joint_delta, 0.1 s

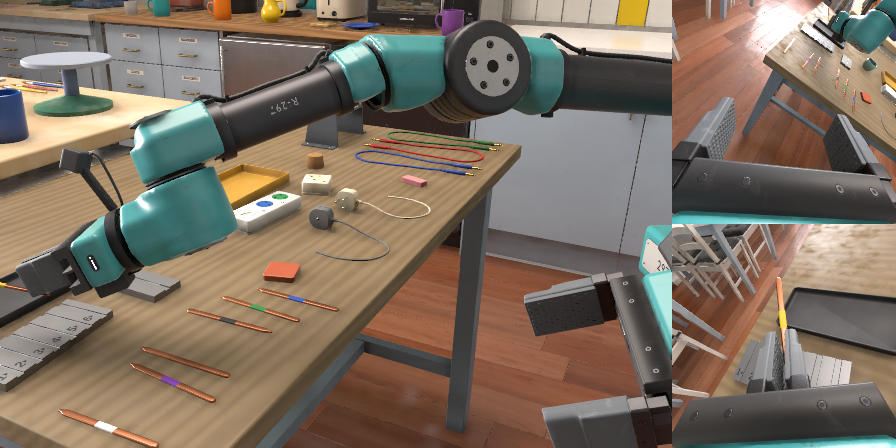R joints -14 81 30 92 -19 80, 970 30 880, 93 3 -37, 0 -100 -9, 7. L joints 32 25 140 137 54 5, 493 301 944, 91 -22 -36, -14 -96 25, 94. Camera 659 683 1214, -3 -92 -39, -100 3 1

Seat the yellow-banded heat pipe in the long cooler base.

R488514478562415489493
